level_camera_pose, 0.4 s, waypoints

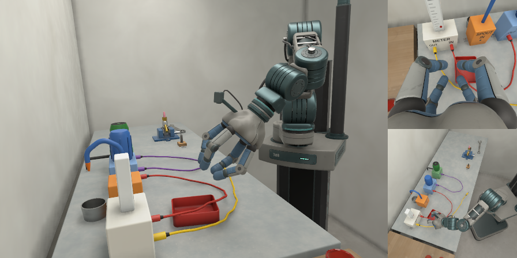R 29 230 636, -69 72 -7, 44 50 75, 36, tips 0 -28 157, 27 0 158, 0 28 157, -27 0 157. Base. Camera 391, -1 21 98, 100 6 0
R507558409431572493544550575036t500500500i500500500m500500500r500500500 B500500500

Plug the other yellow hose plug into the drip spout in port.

R508557411432573495547549574037r499500500
